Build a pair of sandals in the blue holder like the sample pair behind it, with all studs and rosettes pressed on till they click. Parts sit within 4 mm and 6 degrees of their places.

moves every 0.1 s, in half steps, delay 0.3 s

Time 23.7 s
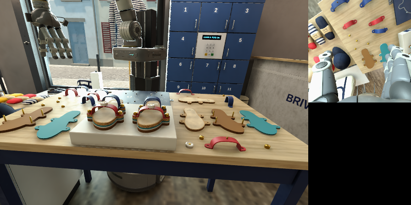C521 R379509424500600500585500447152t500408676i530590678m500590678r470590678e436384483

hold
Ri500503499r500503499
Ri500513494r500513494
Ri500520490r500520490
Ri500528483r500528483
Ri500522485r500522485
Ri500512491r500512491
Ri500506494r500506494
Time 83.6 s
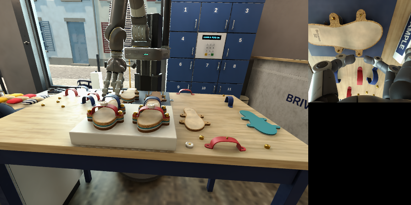C521 R451553436498600497494497400021t500476658i530624657m500521660r470623659e466394479

Rr500503497
R500500498
hold
B500500502
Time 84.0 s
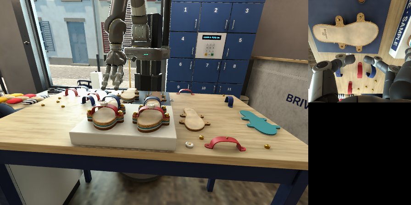C521 R451548436498600497494497400021t500476658i530624657m500521660r470623659e467392482

B498500509
B496500520
R502500502 B495500532
B493500541
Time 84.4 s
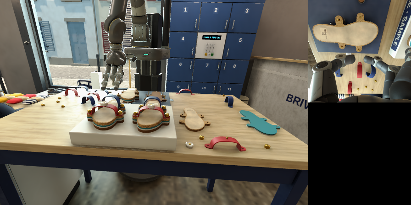C521 R451548436499600497495497400021t500476658i530624657m500521660r470622659e468392482

R502500500 B491500549
B490499557
B489499565
R502500500 B488499570
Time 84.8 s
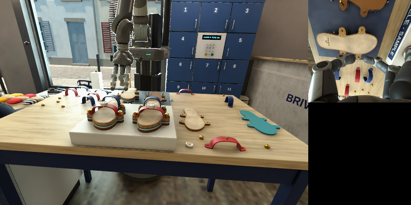C521 R464548436499600497505498400021t500476658i530624657m500521660r470622659e477392484

B487499574
B487499577
B486499578
B486499579
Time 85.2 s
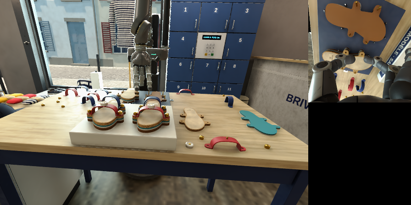C521 R488548440499600497525497403021t500476658i530624657m500521660r470622659e492392491

B486499578
B487499575
B488499571
B489499565
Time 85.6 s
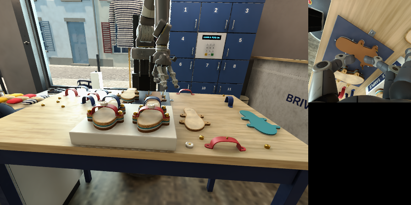C521 R515548452500600497547497412021t500476658i530624657m500521660r470622659e506392501

B490499558
B491499550
B492499541
R498500498 B494500531
